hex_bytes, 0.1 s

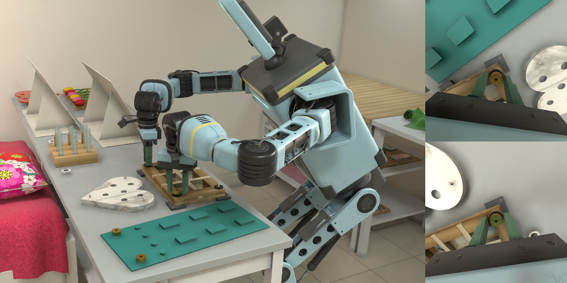R -204 673 1660, 0 100 0, -28 0 96, 35. L -87 673 1430, 0 100 0, -97 0 25, 35. Base. Camera 727, 1 34 94, 100 -3 0

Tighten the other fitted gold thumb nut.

80080A7F780680C582AE37FD800805806801560AE3800800800
